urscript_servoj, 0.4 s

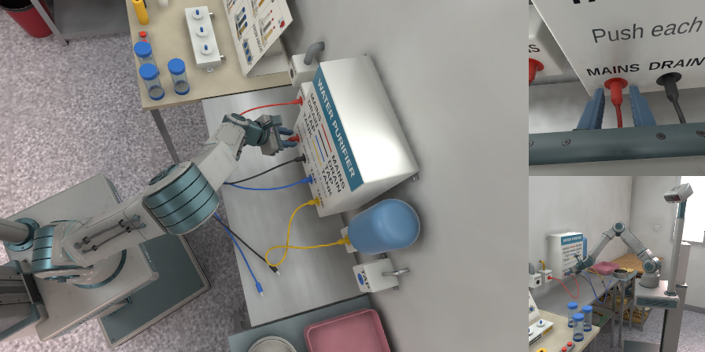R joints 25 46 45 111 54 -49 125, 708 19 170, 78 -24 -57, -30 -95 -1, 30. Torso joints 537. Base. Camera 336 -257 1033, 25 23 -94, 84 -53 10
servoj([0.4360, 0.7990, 0.7775, 1.9296, 0.9399, -0.8490, 2.1823])
rq_move(184)
set_torso([0.537])
set_base([0.000, 0.000, 0.0000])

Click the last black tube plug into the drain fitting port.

servoj([0.4431, 0.7695, 0.7885, 1.9593, 0.9524, -0.8505, 2.1881])
set_base([0.000, 0.000, 0.0003])
